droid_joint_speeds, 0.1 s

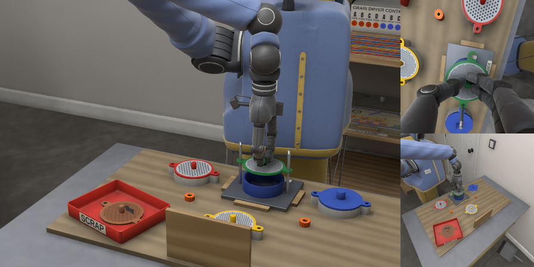R joints 134 24 -112 126 -64 31 19, 559 -28 121, 0 0 -100, -99 13 0, 2, tips 0 -14 176, 15 6 176, -15 15 178. Torso joints 448. Base. Camera 2094 103 874, -90 -17 -41, -18 98 -1

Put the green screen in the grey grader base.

[-0.16, -0.01, -0.05, 0.06, 0.03, -0.21, 0.04, 1.00, 0.000, 0.000, 0.000, 0.000, 0.000, 0.000, 0.000, 0.000, 0.000, 0.000, 0.000, 0.000, 0.00]
